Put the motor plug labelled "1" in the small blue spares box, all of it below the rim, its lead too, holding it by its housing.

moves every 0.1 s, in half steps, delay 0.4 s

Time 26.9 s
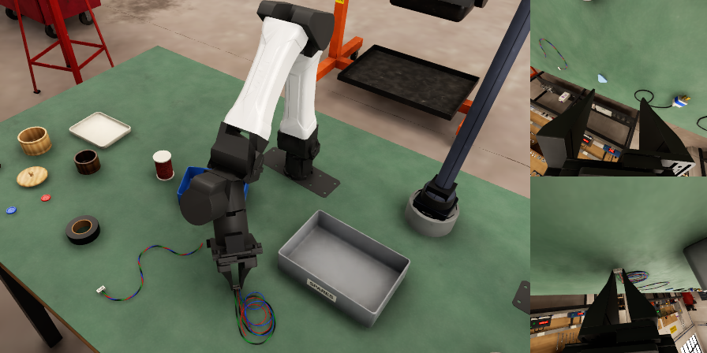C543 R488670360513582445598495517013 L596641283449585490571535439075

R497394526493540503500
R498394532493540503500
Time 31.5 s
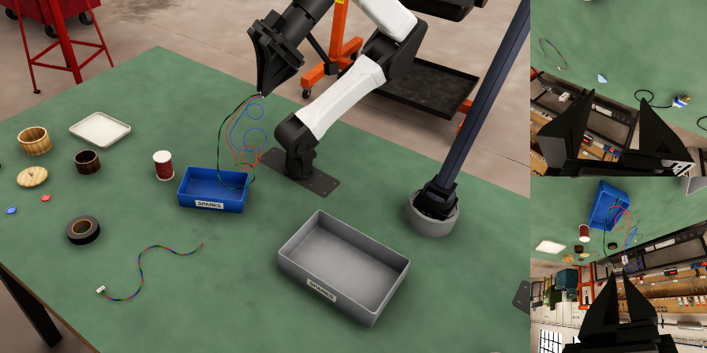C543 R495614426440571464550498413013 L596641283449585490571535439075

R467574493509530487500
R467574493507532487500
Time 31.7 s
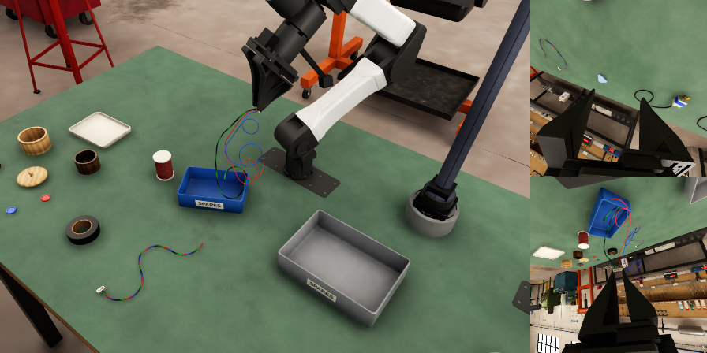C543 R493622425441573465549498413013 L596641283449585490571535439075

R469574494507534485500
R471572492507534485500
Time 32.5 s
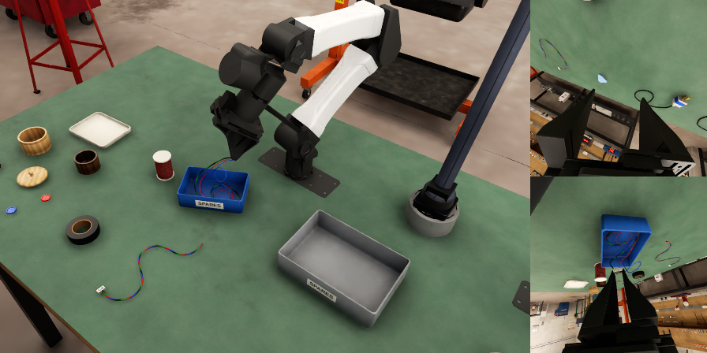C543 R482650422448585494511500401013 L596641283449585490571535439075

R494554497502530500500
R496552497502520500500
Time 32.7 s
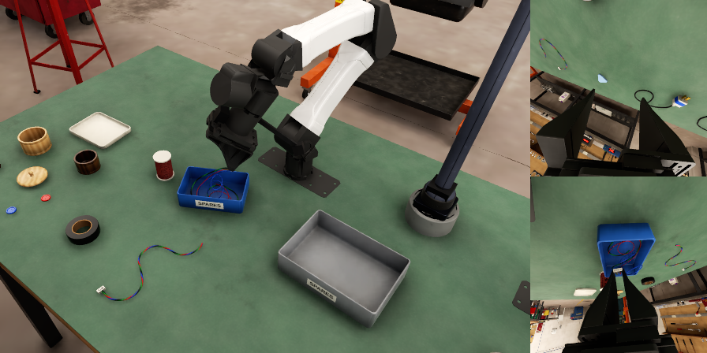C543 R481655421450586502498500400013 L596641283449585490571535439075

R500542500502512500500
R500528500
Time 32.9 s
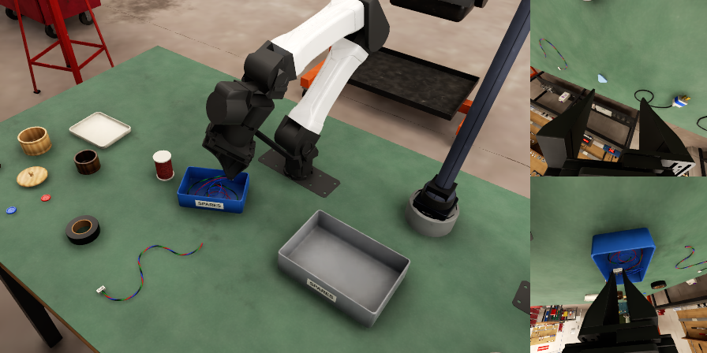C543 R480660420452587509484501401013 L596641283449585490571535439075

R500514502
R502510502
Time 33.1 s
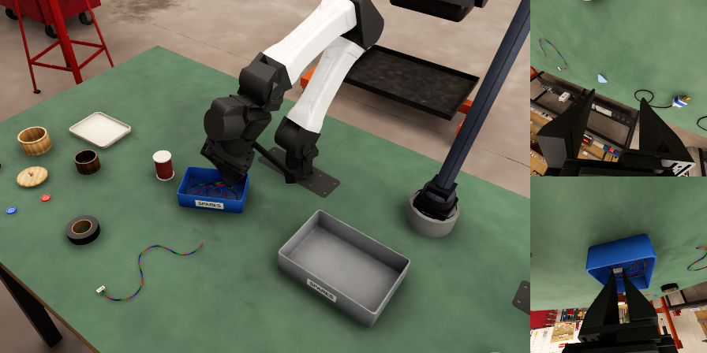C543 R480665420453587514475501403013 L596641283449585490571535439075

hold
hold
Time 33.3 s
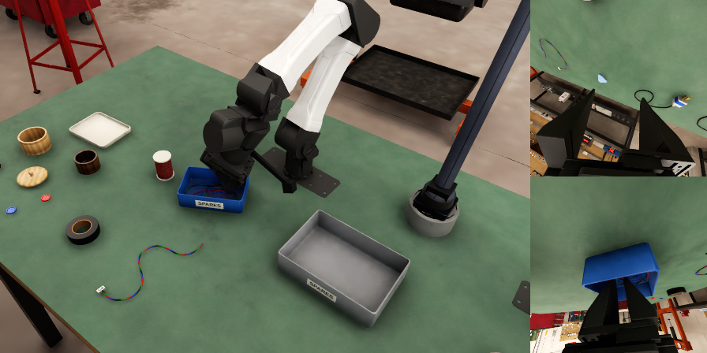C543 R480669419453587516471502404013 L596641283449585490571535439075

R502514502
R502518500500500500510
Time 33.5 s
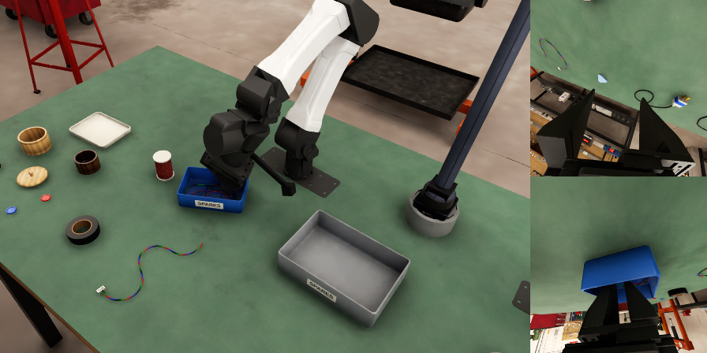C543 R479669419453587516471502404013 L596641283449585490571535439075

R502518500500500500509
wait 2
R511514506
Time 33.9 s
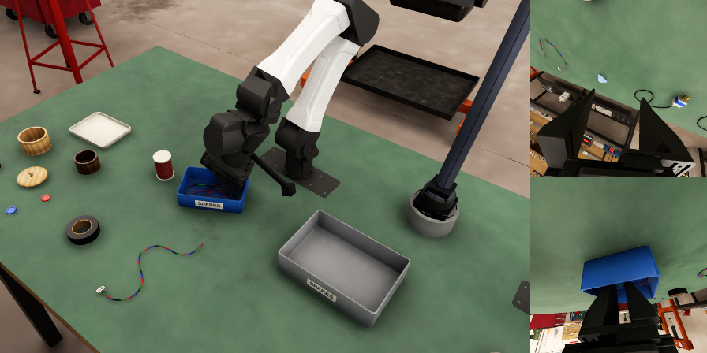C543 R479669419453587515471501404017 L596641283449585490571535439075

R509502506
R507486505500500498500
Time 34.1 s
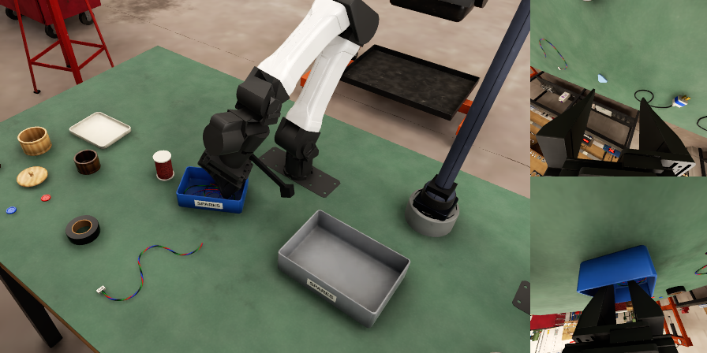C543 R478669419451586515471500404022 L596641283449585490571535439075

R510460502
R509434496498500500505
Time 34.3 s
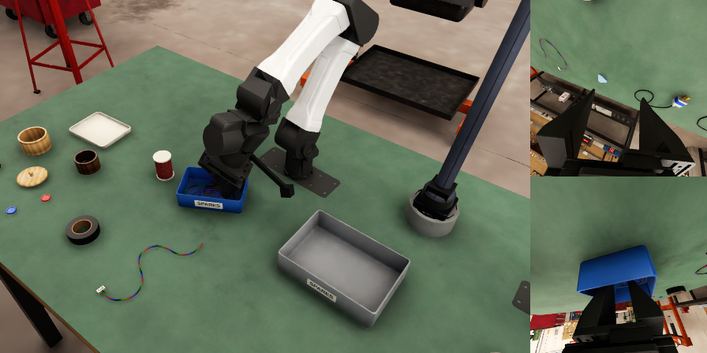C543 R478669419451586515471500404022 L596641283449585490571535439075

R510416490498500502500
R520410490498500502517
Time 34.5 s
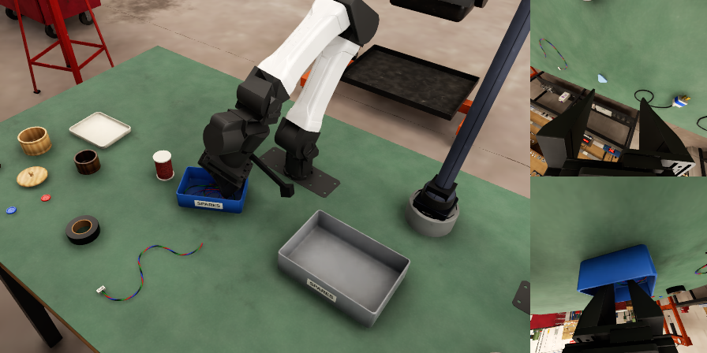C543 R479668419452586515471501404022 L596641283449585490571535439075

R536412491500500502500
R547416491502500502500
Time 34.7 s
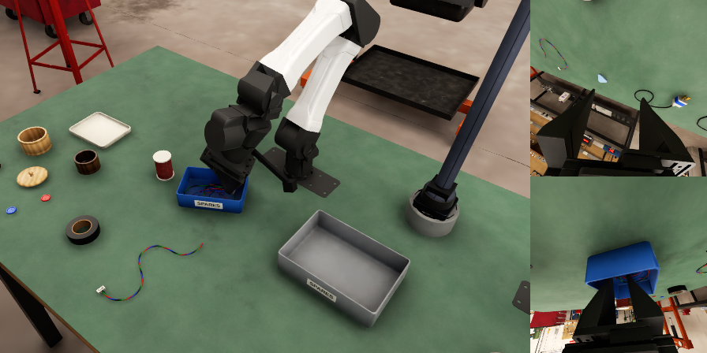C543 R480662420453587516471502404026 L596641283449585490571535439075

R547436491504500501500
R540456492504500501500
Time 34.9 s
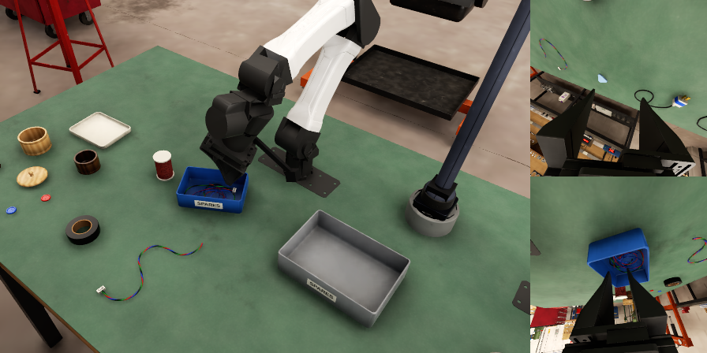C543 R482654418453587515471501404043 L596641283449585490571535439075

R524478494
R509490498502500502503
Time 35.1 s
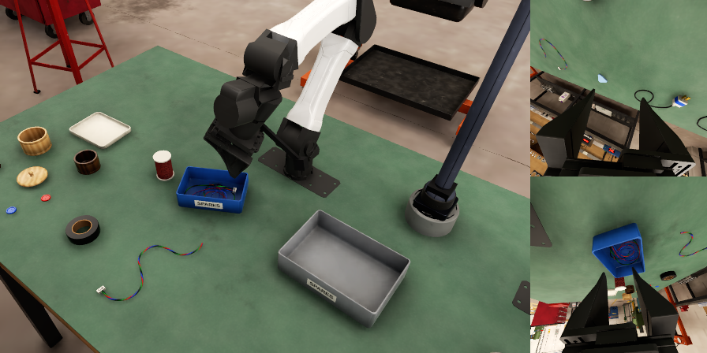C543 R487646417452587515472501404043 L596641283449585490571535439075

hold
hold
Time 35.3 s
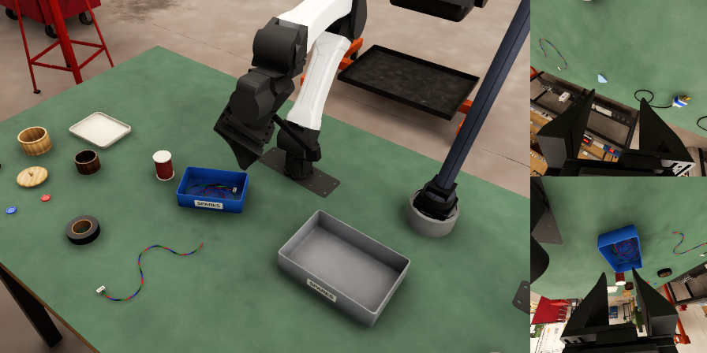C543 R491642417453587516472502404043 L596641283449585490571535439075

hold
hold
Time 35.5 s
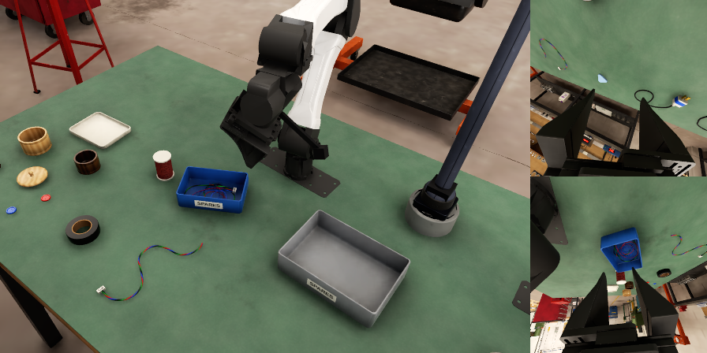C543 R492641416453587517472503404046 L596641283449585490571535439075

hold
hold
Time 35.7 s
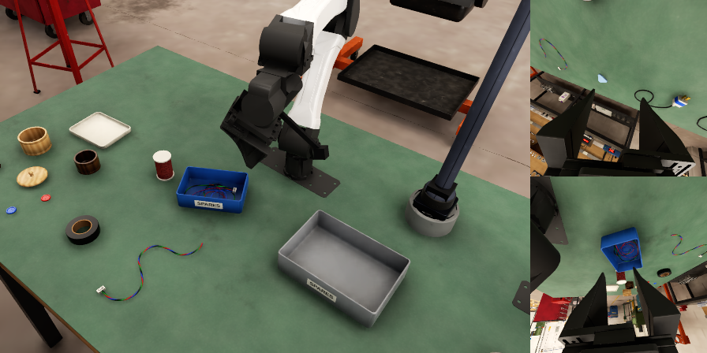C543 R492641416453586517472503404046 L596641283449585490571535439075

hold
hold
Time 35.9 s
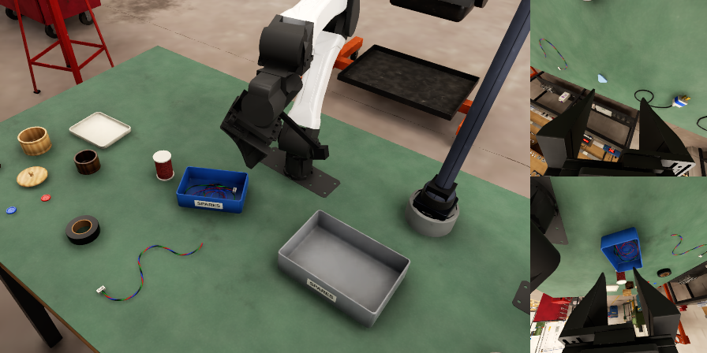C543 R492641416453586517472503404046 L596641283449585490571535439075

hold
hold
